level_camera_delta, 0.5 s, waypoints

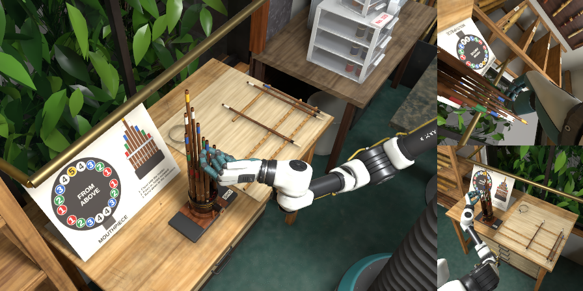R -26 804 657, -67 -6 74, -74 -2 -67, 4, tips 14 37 124, 24 56 125, 5 56 125, -10 43 56, -22 42 51. Base. Camera 1136, 0 76 65, 100 0 0

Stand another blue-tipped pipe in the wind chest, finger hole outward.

R499506500500500499496t500503499i500499499m500498499r500499500l501499501 B500500500
